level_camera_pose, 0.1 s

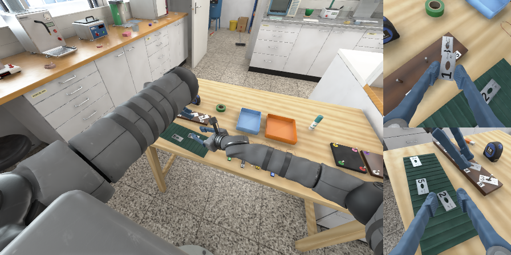R 35 553 505, -50 49 71, 72 -22 66, 38. L -11 562 657, 67 72 20, 29 0 -96, 28. Camera 628, 0 71 70, 100 0 0
R509638376450549571572478566038 L497640414567572520529500404028

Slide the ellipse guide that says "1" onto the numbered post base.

L499641415565572525536500407019
